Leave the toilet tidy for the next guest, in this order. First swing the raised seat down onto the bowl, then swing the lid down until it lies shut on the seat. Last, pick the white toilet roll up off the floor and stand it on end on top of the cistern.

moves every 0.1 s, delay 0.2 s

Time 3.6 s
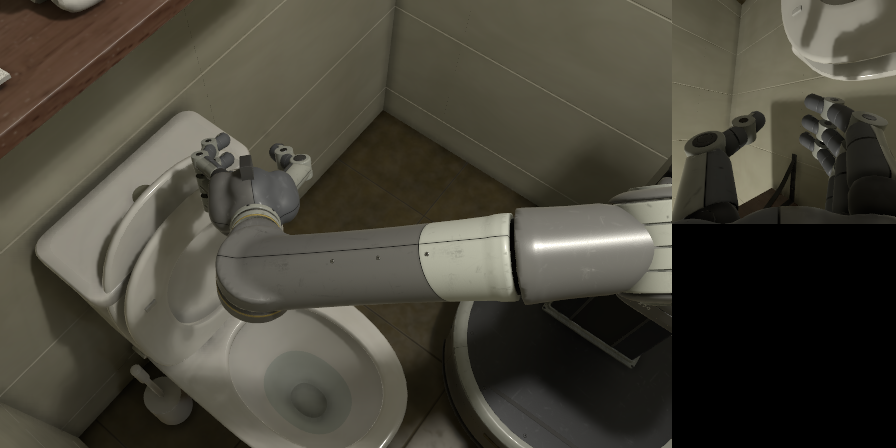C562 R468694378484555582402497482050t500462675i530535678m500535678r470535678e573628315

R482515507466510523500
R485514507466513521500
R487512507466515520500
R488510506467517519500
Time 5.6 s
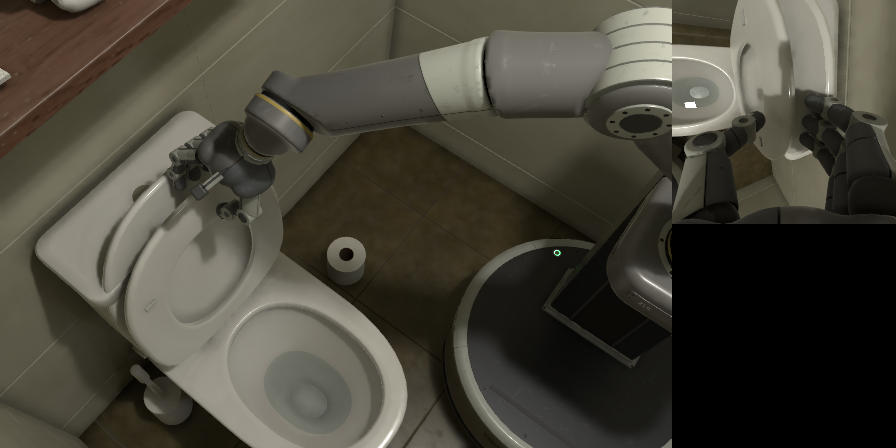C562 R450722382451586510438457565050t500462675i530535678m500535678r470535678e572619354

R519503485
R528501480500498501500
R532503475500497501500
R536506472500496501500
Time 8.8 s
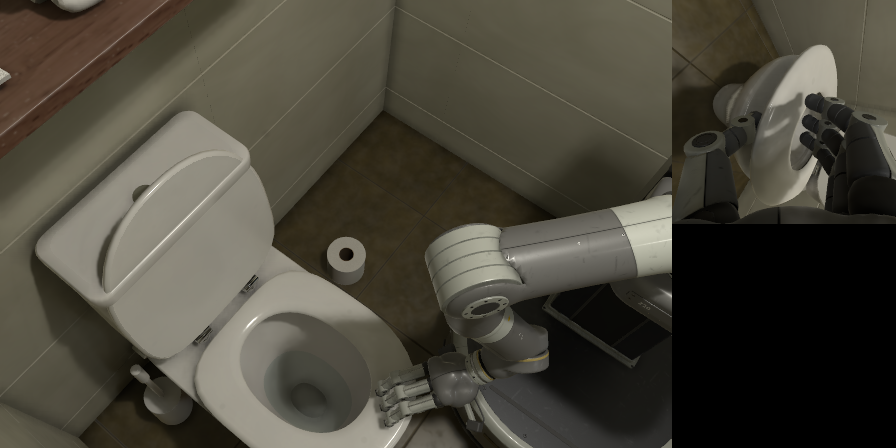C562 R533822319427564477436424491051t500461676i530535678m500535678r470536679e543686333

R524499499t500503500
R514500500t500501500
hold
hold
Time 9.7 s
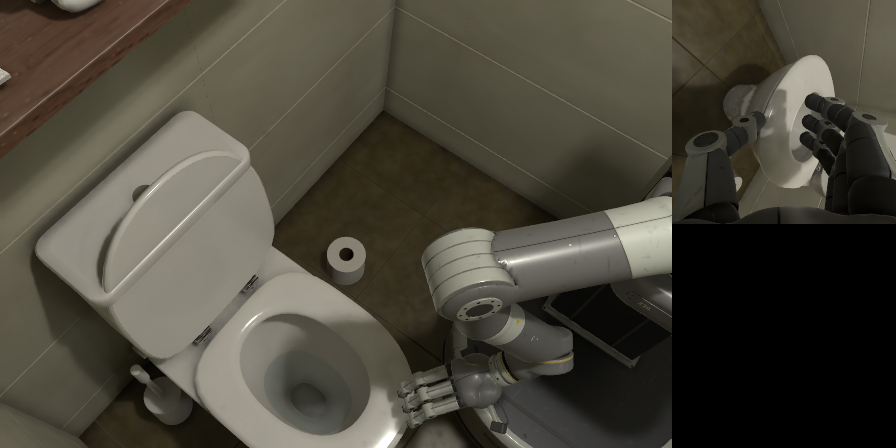C562 R542821319427565477435424491049t500463676i530535678m500535678r470536679e542691334

R477463518499505498500
R475461520498506497500
R473460521498506497500
R472461521498506497500
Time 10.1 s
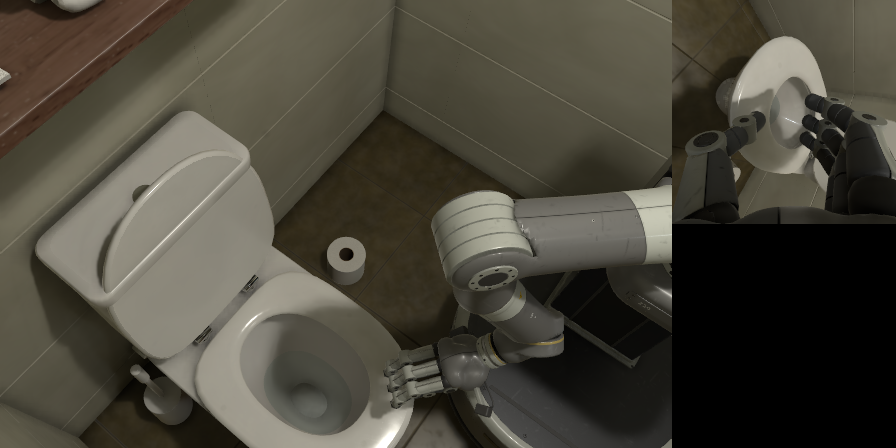C562 R534807326428566481433426497049t500463676i530536678m500535678r470536679e544671338

R473461521498506497500
R472461521499506498500
R471461521499506498500
R471462521498506497500
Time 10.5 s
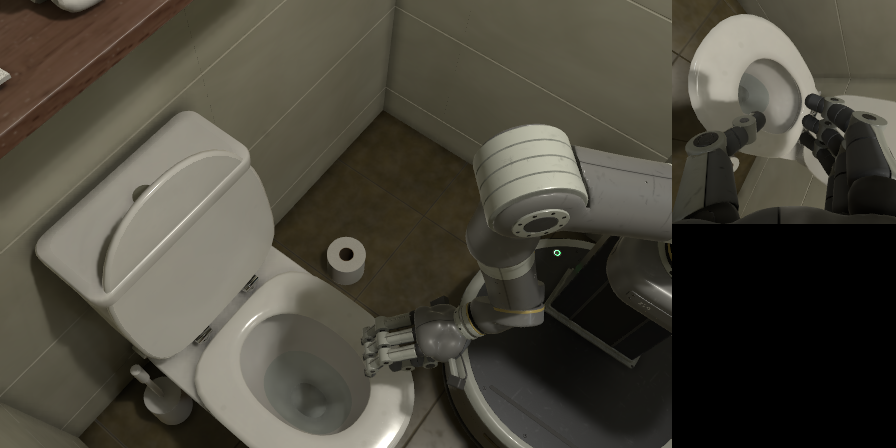C562 R522789335429569485429429506049t500463676i530536678m500535678r470536679e553645343

R471462522498506497500
R471462522499506497500
R471463521499506497500
R471463521498507498500
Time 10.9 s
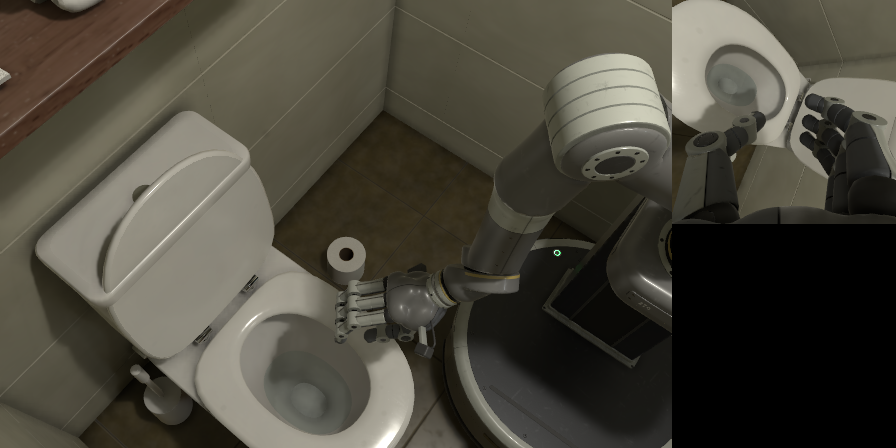C562 R509773344431572490428432515049t500463676i530536678m500535678r470536679e566625348

R471462522498507498500
R471462521498506497500
R470463521498506497500
R470463522498506497500
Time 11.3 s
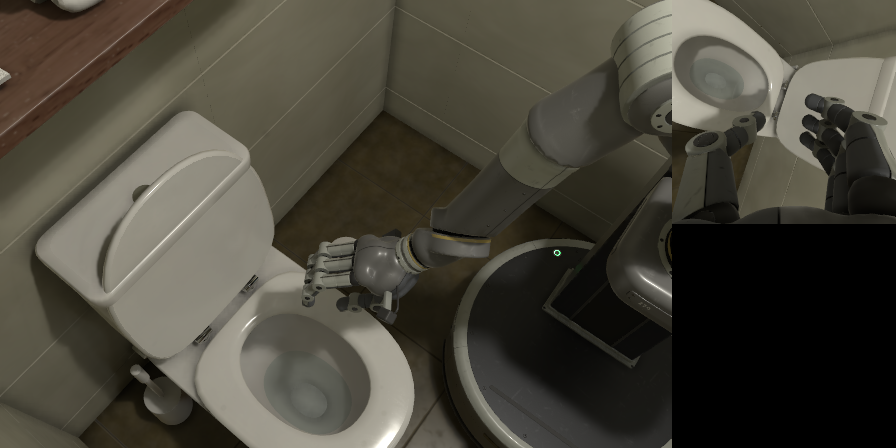C562 R496756354433574495427436523049t500463676i530536678m500535678r470536679e579613353

R471463522498506497500
R471463522499507497500
R470464522498507497500
R469464521498506497500
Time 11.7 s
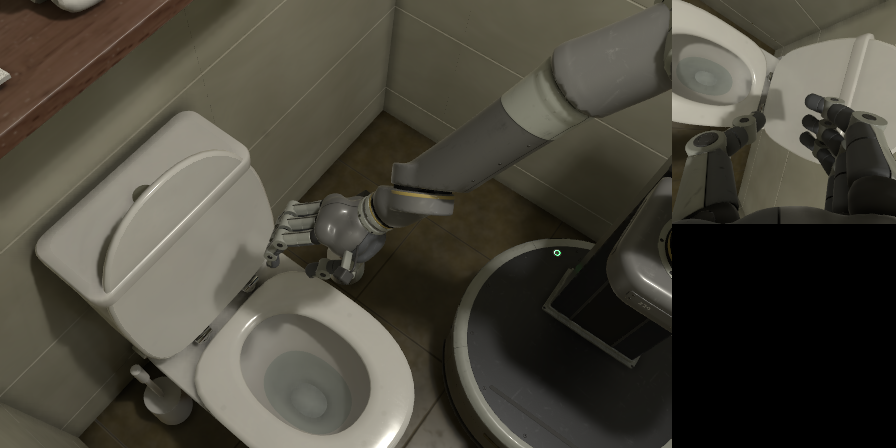C562 R483739364436577498427440532049t500463676i530536678m500535678r470536679e587607361

R468465523498507497500
R467467522498507497500
R465469522497507497500
R464471524497507497500
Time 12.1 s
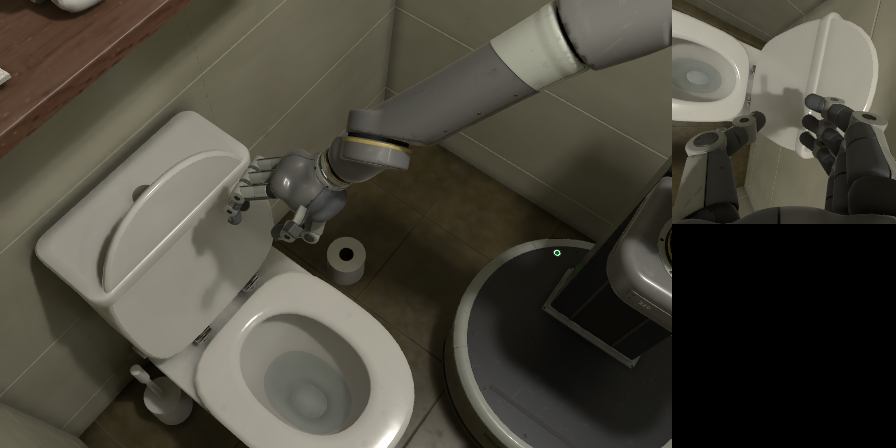C562 R470723374440580503428445541049t500463676i530536678m500535678r470536679e589608371

R461476523497508496500
R460481522497509496500
R462488520497509496500
R468494516497509495500
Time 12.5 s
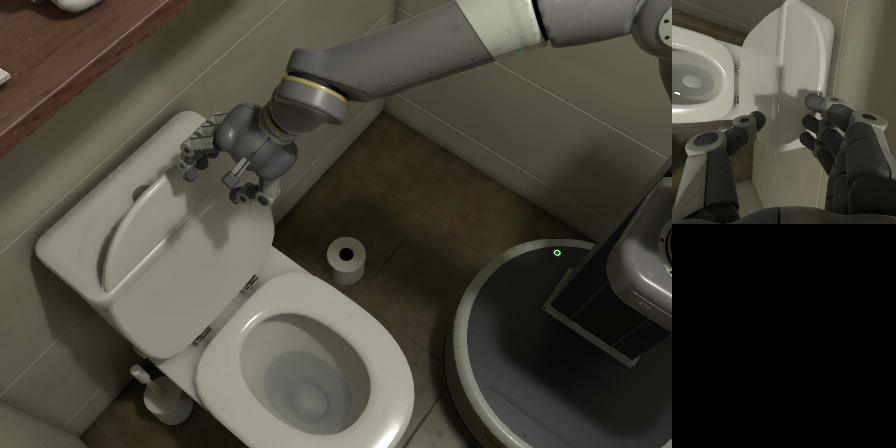C562 R454711384446584505430451552049t500463676i530536678m500535678r470536679e582614375

R478501510497508496500
R488506504498506497500
R496504501499504499500
hold
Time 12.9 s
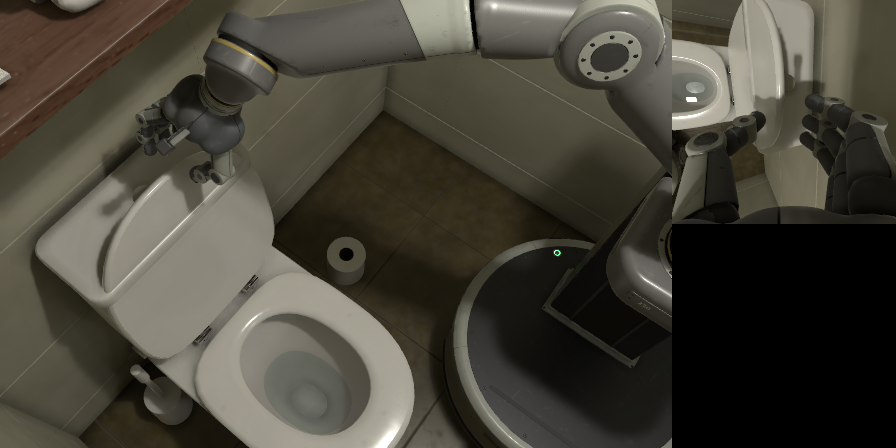C562 R440709391454588507434460563049t500463676i530536678m500535678r470536679e568626376

hold
hold
R500508499
R501517498
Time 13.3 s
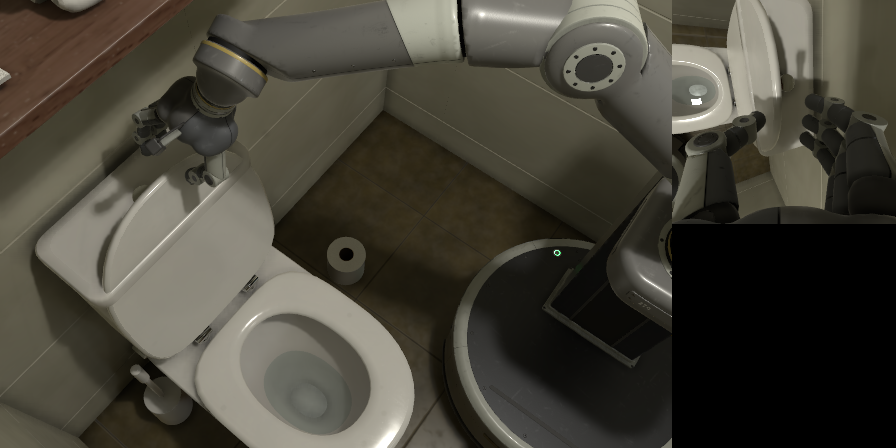C562 R439710391455589508436461566049t500463676i530536678m500535678r470536679e566628375

R501523497
R501523496
R500519496
R502514496
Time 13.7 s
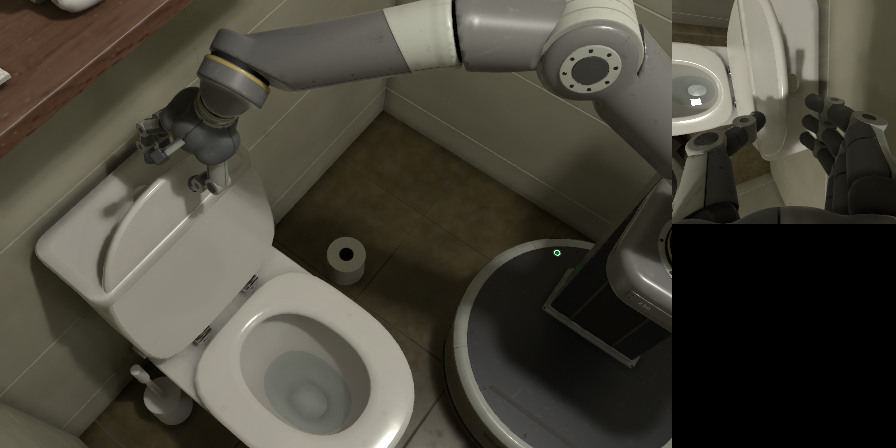C562 R439716390455589508436461566049t500463676i530536678m500535678r470536679e565629375

R510506492500499500500
R519499486500498501500e515482499
R528496479500498502500e522474496
R534498474500498502500e526471491
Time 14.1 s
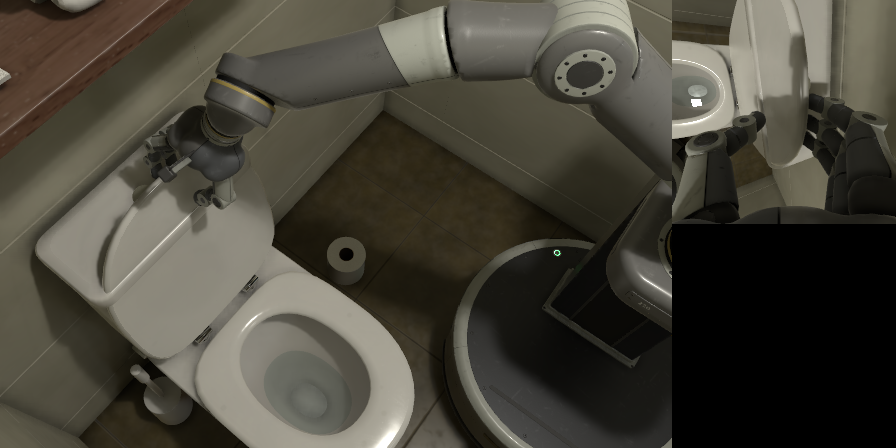C562 R441723388455589508435461566049t500463676i530536678m500535678r470536679e565629374

R538500470500497501500i500499500m500499500e528471488
R541502469500496501500e529473487
R542505469500496502500e528476486
R542508469500496502500e526479486
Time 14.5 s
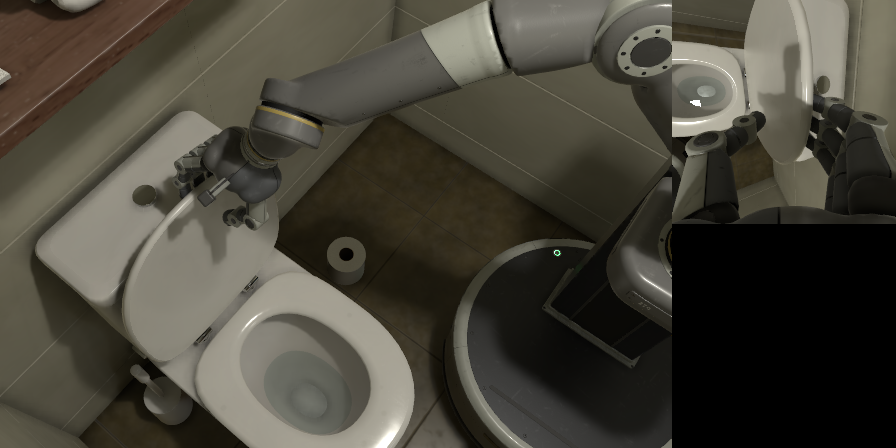C562 R455722377452587506434459563050t500463676i530536678m500536678r470536679e577617371

R542511468500496501500
R541514469499496501500
R540518469499495501500
R538521471500495502500
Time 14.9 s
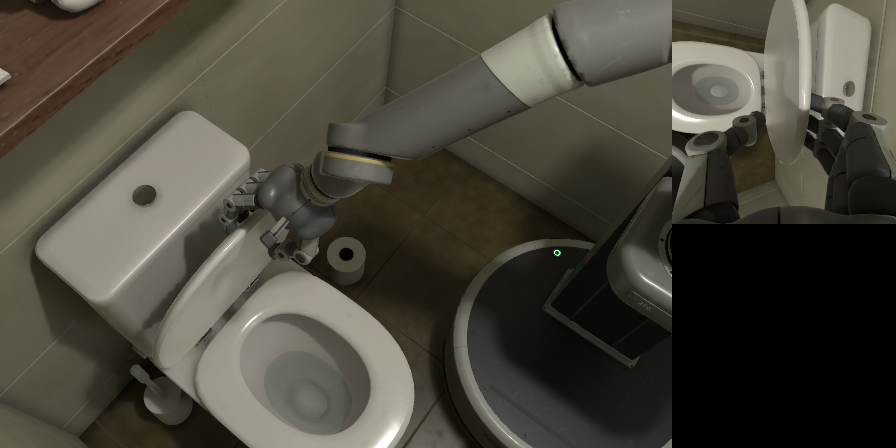C562 R473725363448585504432456559050t500463676i530536678m500536678r470536679e589607364

R533522475500495502500
R527521478500495501500r500500499
R524521480500496501500
R525524479500495501500
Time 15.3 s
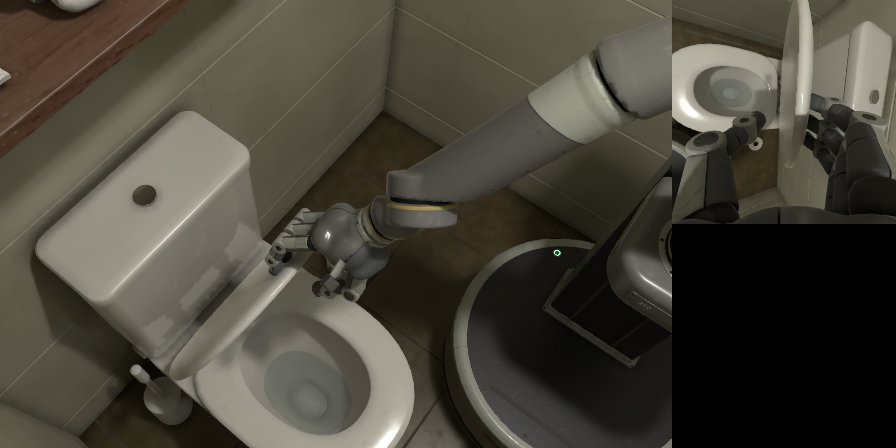C562 R490733351445583499430454554050t500463676i530536678m500536678r470536679e595603355

R527527478500494502500
R528531479500493502500
R529535477501493503500m500498500r500499501e484512475
R528538478502492504500e478518474
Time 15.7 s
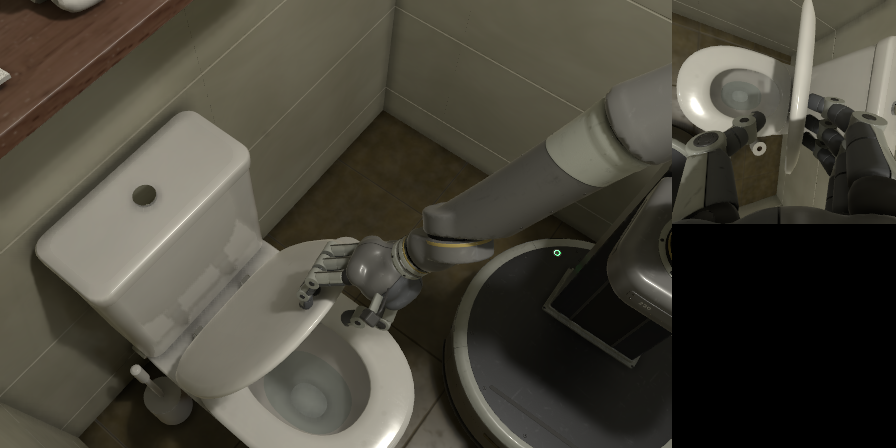C562 R501743342443582495427452548050t500463676i530536678m500536678r470536678e594603344

R527540479502491504500e473523473
R526542480502490504500e468530472
R525544481502490504500e464537471
R523545482503489505500
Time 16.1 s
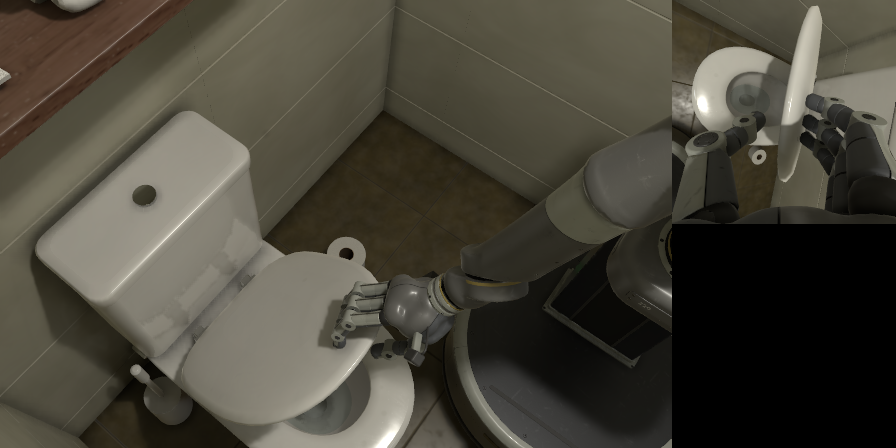C562 R514759332439579490424447538049t500463676i530536678m500535678r470536678e585611332

R521546484503488506500
R520547485504488506500m500501500r500500499e459557483
R518548486505488507500e457561501
R517548489505489507500e457564515
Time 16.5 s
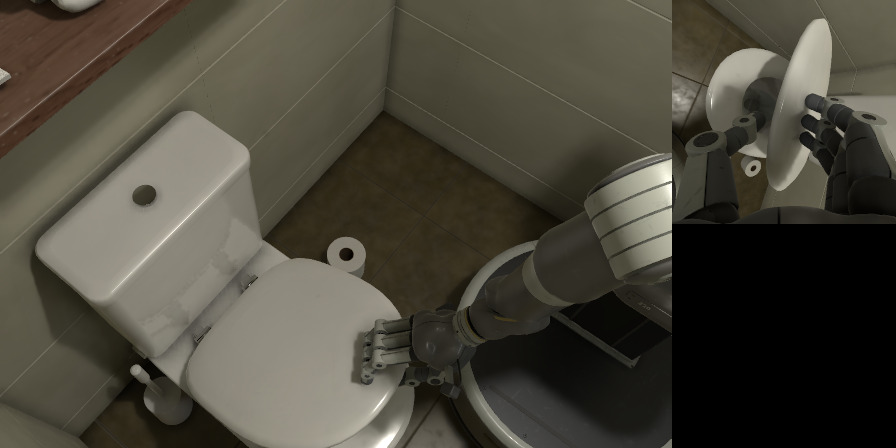C562 R524779324436575483424439522048t500463676i530536678m500534678r470535679e569630319

R514547491505489507500e465567511
R512543492506490508500e477566498
R510540492506491507500e487559492
R508534495505492505500e494549491
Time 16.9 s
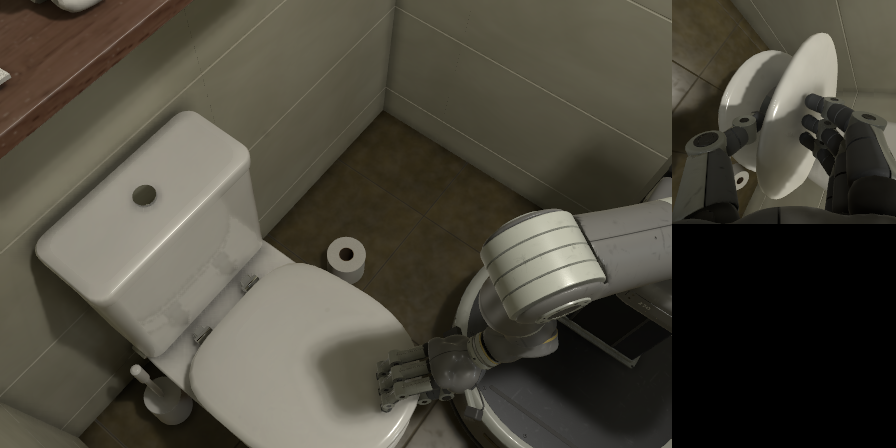C562 R531800319432569478428430504049t500463676i530535678m500535678r470535678e552658320

R505526497504494504500e497537494
R510516498502497503500e498526497
R518506499
R524500499
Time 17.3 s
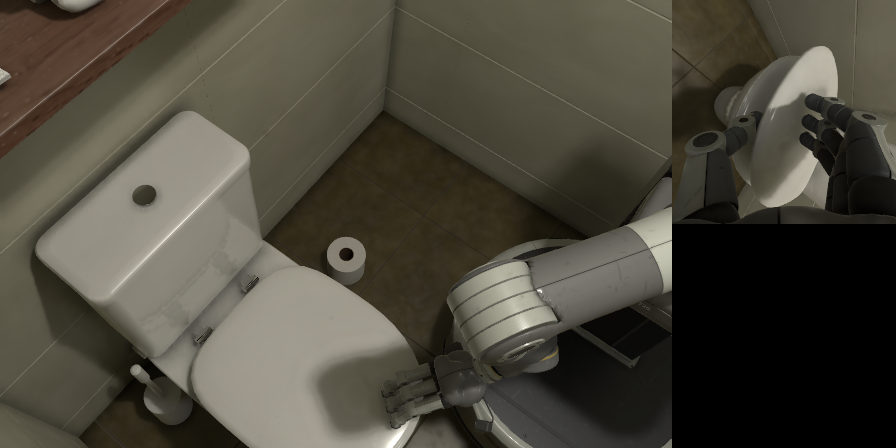C562 R535815316428565475435424490050t500461676i530535678m500535678r470535678e548680317

R526498499
R519499499t500503500
Rt500501500
hold
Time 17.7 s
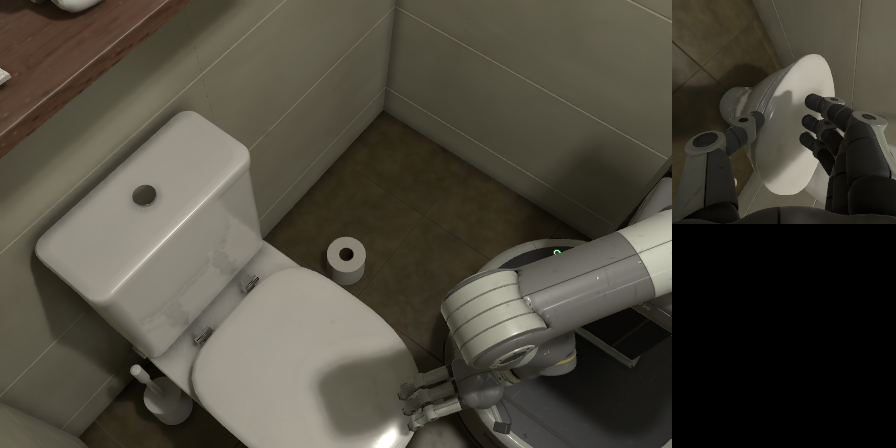C562 R544817316428564474436424489050t500462676i530535678m500535678r470535678e547687317

R500500501
hold
Rt500499500i500501500m500501500r500501501
R500501505499502500500t500491500i500509500m500509500r500509501
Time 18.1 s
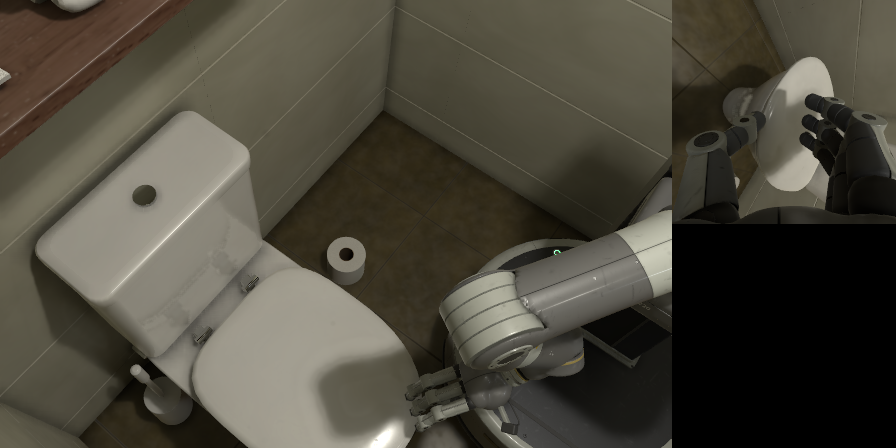C562 R546817316428564474436424489049t500463676i530535678m500535678r470535678e547688318

R501503512497505500500t500482500i500517500m500518500r500517500
R501505520495509499500t500475500i500524500m500524500r500524500
R502506525493512499500t500472500i500527500m500527500r500527500
R501507529492514499500t500470500i500527500m500527500r500527500
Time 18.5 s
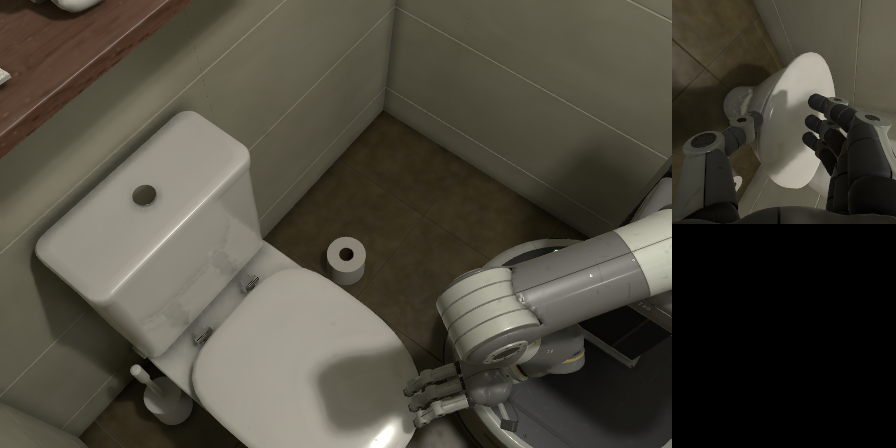C562 R546817319427564476436424493064t500456676i530543678m500543678r470543679e546690320

R500508532491516499500t500475500i500525500m500525500r500525500
R499508533491516499500i500517499m500517499r500517499
R498509534491516499500t500490499i500509499m500509499r500509499
R496509533491516499500t500493499
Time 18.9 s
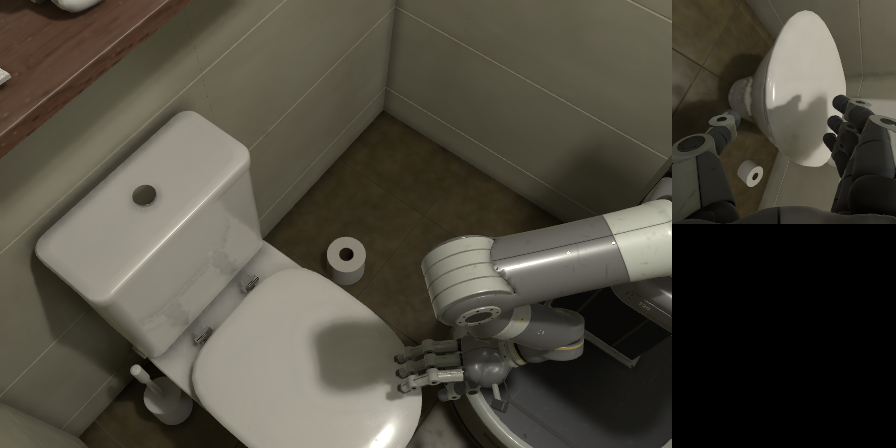C562 R547820331424563484435425516130t500423677i530576679m500577679r470576679e542697336

R495509533491516500500
R494509533491516500500t500498500
R493510532490516499500
R492511532491516499500
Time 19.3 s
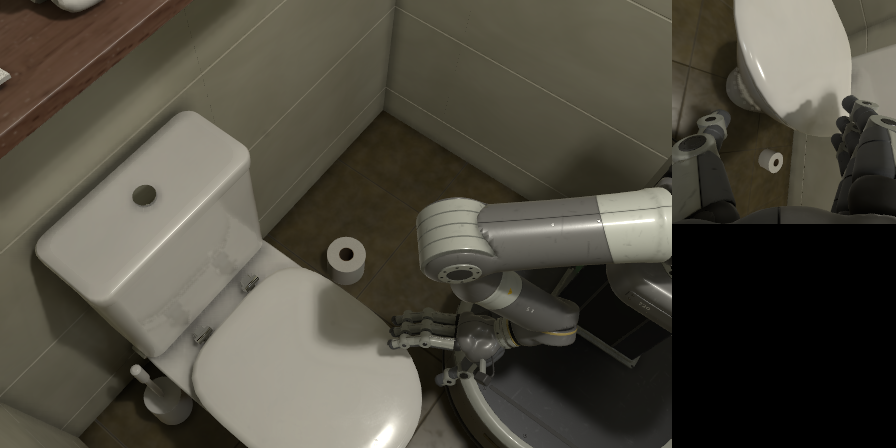C562 R545824346422562495442430542149t500413676i530585678m500585678r470585678e541701352

R490511532491516499500
R490511532491516499500
R489510532491516499500
R489511532491516499500
